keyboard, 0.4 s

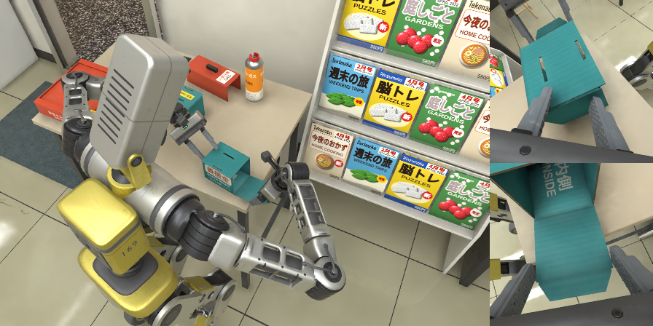R 35 1109 726, -41 86 30, 59 0 81, 91. L -136 1047 841, 60 66 -44, -80 48 -36, 46. Base. Camera 1146, -1 80 60, 100 2 0

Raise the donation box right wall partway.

R> a23 r43 w17 i1 j2 x4 L> x1
